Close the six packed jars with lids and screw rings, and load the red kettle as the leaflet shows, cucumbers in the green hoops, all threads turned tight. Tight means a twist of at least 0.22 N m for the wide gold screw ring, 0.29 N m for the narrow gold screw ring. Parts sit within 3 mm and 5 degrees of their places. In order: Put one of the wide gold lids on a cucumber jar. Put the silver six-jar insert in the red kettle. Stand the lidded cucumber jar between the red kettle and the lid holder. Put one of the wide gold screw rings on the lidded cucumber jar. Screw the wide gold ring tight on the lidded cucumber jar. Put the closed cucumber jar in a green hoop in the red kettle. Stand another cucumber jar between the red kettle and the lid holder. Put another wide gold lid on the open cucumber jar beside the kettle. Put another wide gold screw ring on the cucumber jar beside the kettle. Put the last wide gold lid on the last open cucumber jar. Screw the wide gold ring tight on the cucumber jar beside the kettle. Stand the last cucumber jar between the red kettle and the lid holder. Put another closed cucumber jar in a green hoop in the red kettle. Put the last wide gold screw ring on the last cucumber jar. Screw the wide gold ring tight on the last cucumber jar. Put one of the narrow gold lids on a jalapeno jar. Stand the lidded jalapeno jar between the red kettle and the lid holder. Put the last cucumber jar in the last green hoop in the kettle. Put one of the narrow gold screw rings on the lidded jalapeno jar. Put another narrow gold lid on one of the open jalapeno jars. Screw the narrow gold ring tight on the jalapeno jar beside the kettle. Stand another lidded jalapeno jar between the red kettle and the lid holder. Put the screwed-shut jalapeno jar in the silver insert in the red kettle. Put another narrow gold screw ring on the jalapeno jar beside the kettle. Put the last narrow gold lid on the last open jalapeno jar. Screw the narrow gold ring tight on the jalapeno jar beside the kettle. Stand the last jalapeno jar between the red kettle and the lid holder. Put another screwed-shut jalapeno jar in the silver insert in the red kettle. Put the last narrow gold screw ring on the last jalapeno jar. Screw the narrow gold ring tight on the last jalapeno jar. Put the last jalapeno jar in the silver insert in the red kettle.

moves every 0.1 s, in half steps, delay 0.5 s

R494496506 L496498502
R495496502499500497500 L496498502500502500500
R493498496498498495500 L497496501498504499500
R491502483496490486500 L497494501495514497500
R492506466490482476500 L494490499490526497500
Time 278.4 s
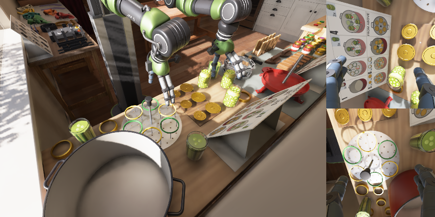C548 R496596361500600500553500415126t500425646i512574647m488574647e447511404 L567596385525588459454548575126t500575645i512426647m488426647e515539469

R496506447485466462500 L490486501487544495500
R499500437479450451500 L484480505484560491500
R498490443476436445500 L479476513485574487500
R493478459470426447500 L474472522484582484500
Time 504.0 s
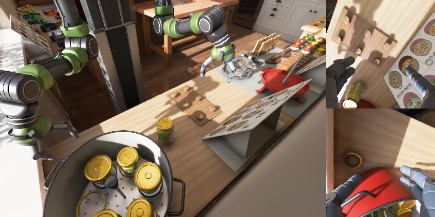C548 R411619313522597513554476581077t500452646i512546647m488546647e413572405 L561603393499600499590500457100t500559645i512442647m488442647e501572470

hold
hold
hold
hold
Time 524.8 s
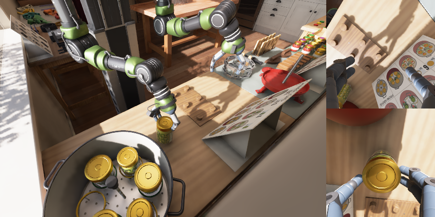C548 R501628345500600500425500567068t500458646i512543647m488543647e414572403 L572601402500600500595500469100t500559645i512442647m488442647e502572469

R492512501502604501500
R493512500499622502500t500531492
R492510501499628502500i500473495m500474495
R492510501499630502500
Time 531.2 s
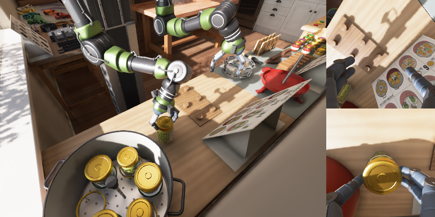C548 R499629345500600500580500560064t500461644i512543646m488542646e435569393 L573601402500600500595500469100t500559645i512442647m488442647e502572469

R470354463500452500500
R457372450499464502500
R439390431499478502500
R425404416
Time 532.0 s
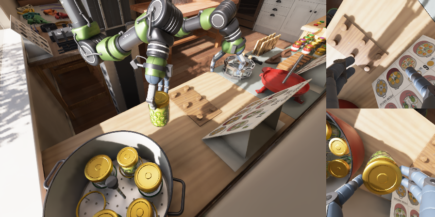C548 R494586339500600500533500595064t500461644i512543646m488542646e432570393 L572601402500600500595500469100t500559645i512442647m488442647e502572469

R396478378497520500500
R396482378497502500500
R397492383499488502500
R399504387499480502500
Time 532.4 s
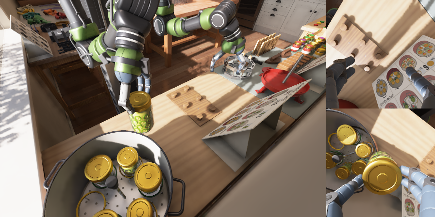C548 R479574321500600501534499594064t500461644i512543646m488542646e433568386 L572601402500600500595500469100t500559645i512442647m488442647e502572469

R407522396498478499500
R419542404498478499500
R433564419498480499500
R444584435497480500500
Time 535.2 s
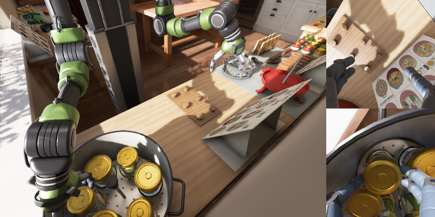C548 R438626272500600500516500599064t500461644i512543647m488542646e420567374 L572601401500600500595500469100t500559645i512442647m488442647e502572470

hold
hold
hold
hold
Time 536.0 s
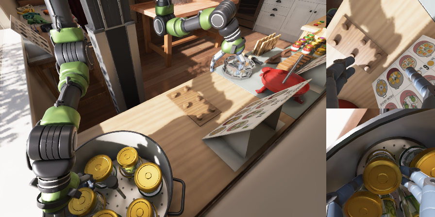C548 R438628272500600500516500599064t500461644i512543647m488542646e420567373 L572601402500600500595500469100t500559645i512442647m488442647e502572470

R500448503t500498500i500503500m500503500
R502424504t500497500i500504500m500504500
R509408511500498500500t500494501m500503500
R518400520500496500500i500500499m500501500
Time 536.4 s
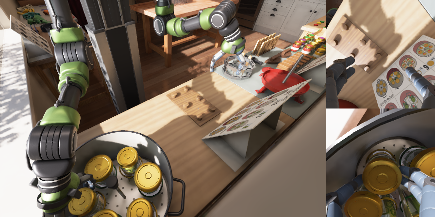C548 R438628272500600500516500599066t500460644i512543647m488543646e421567373 L572601402500600500595500469100t500559645i512442647m488442647e502572469

R534398535500490500500i500499500
R548400550500486500500
R566404565502482501500
R577406578503478500500
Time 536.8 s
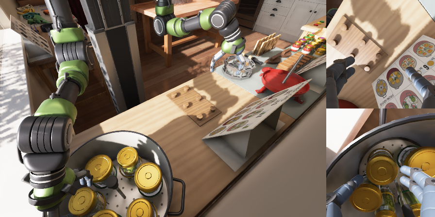C548 R438619272500600500516500599073t500457644i512547647m488546647e420567374 L572601402500600500595500469100t500559645i512442647m488442647e502572469

R587406585503476500500
R590406590503474500500
R590408587502472501500
R582416581500474500500
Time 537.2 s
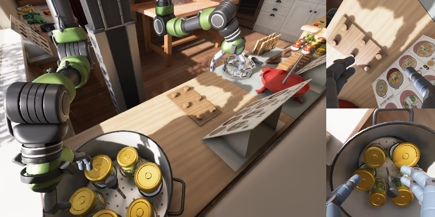C548 R444602278500600499510501599077t500453645i512547647m488547647e421568376 L572601402500600500595500469100t500559645i512442647m488442647e502572469

R566432565501478498500
R546450548501484498500
R526472529503490500500
hold
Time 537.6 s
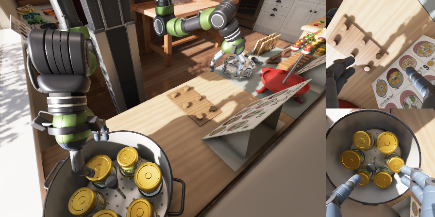C548 R459586292500600500496500600077t500453645i512547647m488547647e424568379 L572601402500600500595500469100t500559645i512442647m488442647e502572469

R502496504
hold
hold
hold
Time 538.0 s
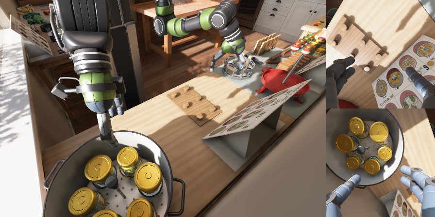C548 R470574303500600499483501599077t500453645i512547647m488547647e428568380 L572601402500600500595500469100t500559645i512442647m488442647e502572469

hold
R497500500
hold
hold
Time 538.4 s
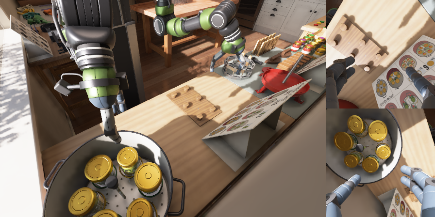C548 R471574304500600500482500598077t500453645i512547647m488547647e429568380 L572601402500600500595500469100t500559645i512442647m488442647e502572469

hold
hold
hold
hold
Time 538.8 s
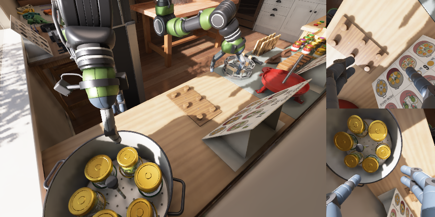C548 R471574304500600500482500598077t500453645i512547647m488547647e429568380 L572601402500600500595500469100t500559645i512442647m488442647e502572469

hold
hold
hold
hold
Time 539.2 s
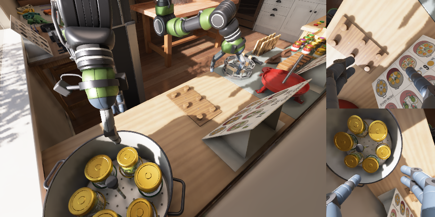C548 R471574304500600500482500598077t500453645i512547647m488547647e429568380 L572601402500600500595500469100t500559645i512442647m488442647e502572469

hold
hold
hold
hold
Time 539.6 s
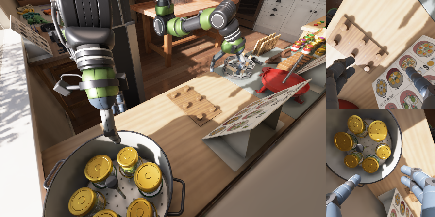C548 R471574304500600500482500598077t500453645i512547647m488547647e429568380 L572601402500600500595500469100t500559645i512442647m488442647e502572469

hold
hold
hold
hold
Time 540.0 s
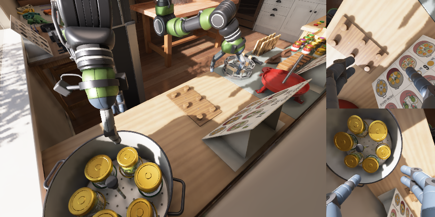C548 R471574304500600500482500598077t500453645i512547647m488547647e429568380 L572601402500600500595500469100t500559645i512442647m488442647e502572469

hold
hold
hold
hold
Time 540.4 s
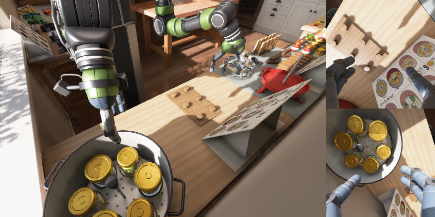C548 R471574304500600500482500598077t500453645i512547647m488547647e429568380 L572601402500600500595500469100t500559645i512442647m488442647e502572469

done
